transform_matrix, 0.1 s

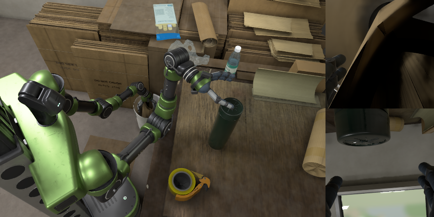R 630 -269 1084, 68 -68 -28, 71 71 0, 123, tips 0 -71 145, 12 70 147, -12 70 147. L 631 342 262, -13 -14 -98, 93 -35 -8, 116, tips 0 72 144, 12 -62 147, -12 -62 146. Camera 78 -581 1781, 35 46 -82, 81 -59 2
right matrix: -0.193 0.707 0.680 0.630 0.197 0.707 -0.679 -0.269 -0.961 0.003 -0.276 1.084; gripper: 0.123; thumb: 0.000 -0.071 0.145; index: 0.012 0.070 0.147; middle: -0.012 0.070 0.147
left matrix: 0.334 0.933 -0.134 0.631 0.926 -0.351 -0.140 0.342 -0.178 -0.077 -0.981 0.262; gripper: 0.116; thumb: 0.000 0.072 0.144; index: 0.012 -0.062 0.147; middle: -0.012 -0.062 0.146

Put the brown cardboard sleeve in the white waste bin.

right matrix: -0.192 0.709 0.679 0.630 0.199 0.705 -0.680 -0.269 -0.961 0.004 -0.276 1.084; gripper: 0.124; thumb: 0.000 -0.071 0.146
left matrix: 0.334 0.933 -0.135 0.634 0.926 -0.351 -0.140 0.341 -0.178 -0.078 -0.981 0.283; gripper: 0.110; thumb: 0.000 0.067 0.146; index: 0.012 -0.060 0.148; middle: -0.012 -0.059 0.147
